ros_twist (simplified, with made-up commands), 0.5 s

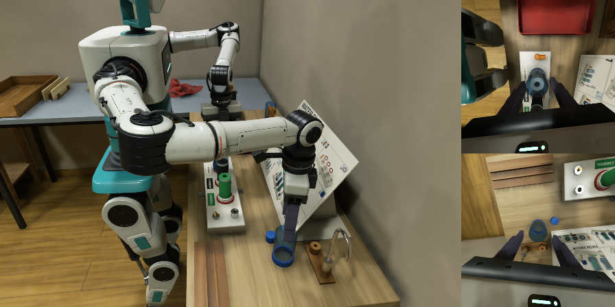R 449 -435 131, -1 0 -100, 24 97 0, 76. L 309 -40 124, -1 0 -100, 99 17 -1, 66. Base. Camera 260 -941 648, 8 85 -52, 100 -9 0

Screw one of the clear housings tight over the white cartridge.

right_twist: {linear: {x: 0.000, y: 0.000, z: 0.000}, angular: {x: 0.00, y: 0.00, z: 0.00}}
right_gripper: {position: 0.076}
left_twist: {linear: {x: -0.001, y: 0.002, z: -0.001}, angular: {x: 0.00, y: 0.00, z: 0.60}}
left_gripper: {position: 0.066}
cmd_vel: {linear: {x: 0.000, y: 0.000}, angular: {z: 0.000}}
